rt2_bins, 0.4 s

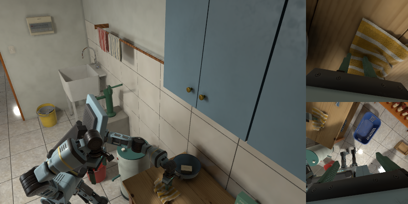R 370 -252 506, 0 0 -100, 0 -100 0, 110. L 671 129 15, 0 0 -100, -41 -91 0, 35. Camera 795 -913 1345, -20 84 -51, 97 23 0

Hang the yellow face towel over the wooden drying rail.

0 128 128 128 128 128 128 0 127 127 127 128 128 128 192
